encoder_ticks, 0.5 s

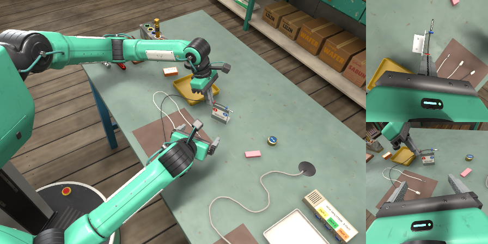R joints 49 -15 -54 69 -119 54 -32, 569 355 134, 5 86 -50, 100 -6 0, 110. L joints 10 58 6 104 -119 91 -1, 545 539 103, 34 -6 -94, -19 -98 0, 2. Torso joints 641. Camera 708 -178 869, -22 59 -78, 92 38 3
2609,1877,1434,2830,696,2668,1689,110,2158,2704,2111,3231,695,3087,2034,2,641

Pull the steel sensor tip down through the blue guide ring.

2609,1877,1434,2830,696,2668,1689,110,2158,2705,2112,3231,696,3088,2034,20,641
